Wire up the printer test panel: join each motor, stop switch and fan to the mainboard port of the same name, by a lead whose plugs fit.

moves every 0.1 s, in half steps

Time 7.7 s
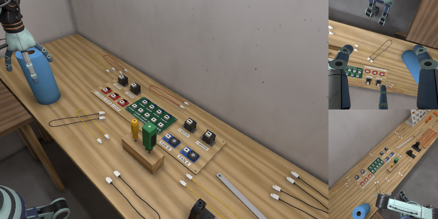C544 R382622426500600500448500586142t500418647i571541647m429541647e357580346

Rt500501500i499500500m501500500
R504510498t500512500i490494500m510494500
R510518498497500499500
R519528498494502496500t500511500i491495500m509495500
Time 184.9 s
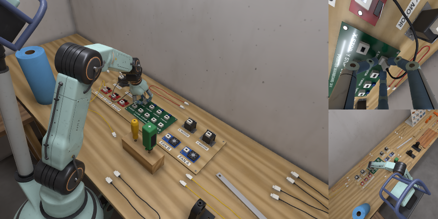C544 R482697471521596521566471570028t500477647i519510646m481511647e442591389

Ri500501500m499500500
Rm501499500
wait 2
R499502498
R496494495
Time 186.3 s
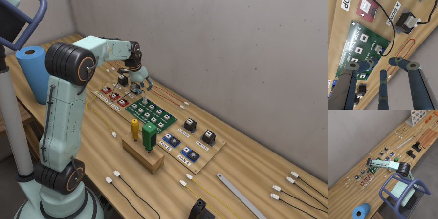C544 R482677471521596520566471570029t500478647i519512646m480511647e439587382

hold
hold
B497503500
B492508500
B485514500
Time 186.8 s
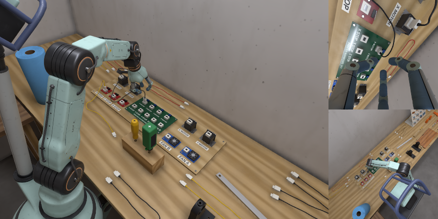C544 R480678471520596520566471570029t500478647i519512646m480511647e437587382

B477521500
B471526500
B468530500
B465533500
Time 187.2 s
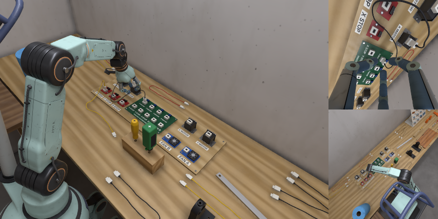C544 R464678470521596520566471570029t500478647i519512646m480511647e422587381

B463534500
B462534500
B464533500
B466532500
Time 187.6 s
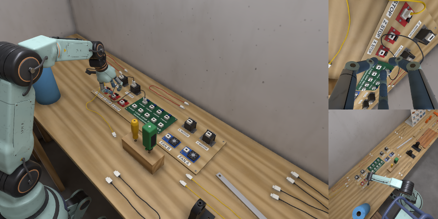C544 R442677469521596521566471570029t500478647i519512646m480511647e400587379

B470528500
B475523500
B481517500
B488511500
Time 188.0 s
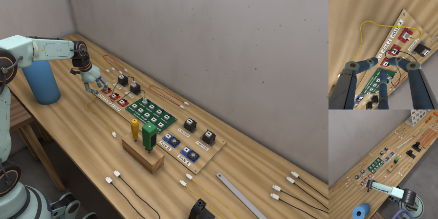C544 R426677468521596520565471570029t500478647i519512646m480511647e385587379

hold
hold
hold
hold
